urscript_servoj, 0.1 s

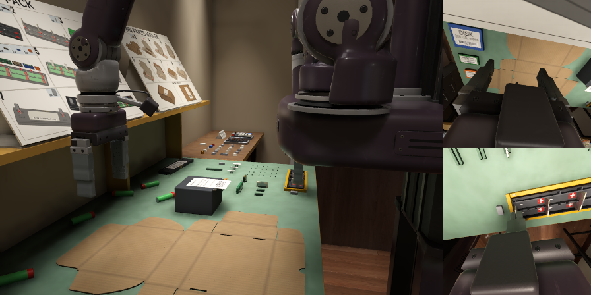R joints 78 65 3 123 -2 -12 -77, 123 -469 45, 1 -1 -100, 1 -100 1, 1. L joints -5 32 21 101 0 26 5, 442 156 199, 0 0 -100, 0 -100 0, 94. Torso joints 806. Base. Camera 95 670 384, 24 -95 -21, -97 -25 1
servoj([1.3559, 1.1423, 0.0525, 2.1525, -0.0274, -0.2173, -1.3437]) # right
rq_move(253) # right
servoj([-0.0816, 0.5624, 0.3676, 1.7575, 0.0008, 0.4551, 0.0807]) # left
rq_move(0) # left
set_torso([0.806])
set_base([0.000, 0.000, 0.0000])

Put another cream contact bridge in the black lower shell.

servoj([1.3473, 1.1450, 0.0538, 2.1504, -0.0243, -0.2193, -1.3384]) # right
rq_move(255) # right
set_base([0.000, 0.000, 0.0004])
